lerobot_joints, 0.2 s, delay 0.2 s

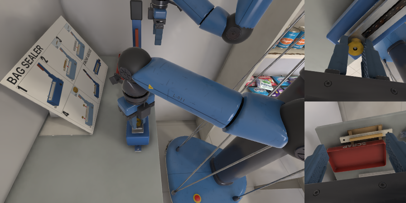R joints 37 -3 118 0 -115 -37, 339 -409 200, 1 0 -100, 0 100 0, 94. L joints -33 10 85 0 -95 157, 432 -11 102, 0 0 -100, -83 -56 0, 25. Torso joints 820. Base. Camera 423 260 518, -8 -65 -76, -100 7 5
{"right_j1.pos": 36.8, "right_j2.pos": -2.8, "right_j3.pos": 118.3, "right_j4.pos": 0.1, "right_j5.pos": -115.1, "right_j6.pos": -36.7, "right_grip.pos": 100, "left_j1.pos": -32.8, "left_j2.pos": 9.9, "left_j3.pos": 85.4, "left_j4.pos": 0.1, "left_j5.pos": -95.2, "left_j6.pos": 156.8, "left_grip.pos": 26, "t1.pos": 820.0, "forward.pos": 0.0, "left.pos": 0.0, "turn_left.pos": 0.0}

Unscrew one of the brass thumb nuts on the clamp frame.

{"right_j1.pos": 36.8, "right_j2.pos": -2.8, "right_j3.pos": 118.3, "right_j4.pos": 0.1, "right_j5.pos": -115.1, "right_j6.pos": -36.7, "right_grip.pos": 100, "left_j1.pos": -32.8, "left_j2.pos": 10.2, "left_j3.pos": 85.0, "left_j4.pos": 0.0, "left_j5.pos": -95.7, "left_j6.pos": 159.0, "left_grip.pos": 40, "t1.pos": 820.0, "forward.pos": 0.1, "left.pos": -0.1, "turn_left.pos": 0.0}
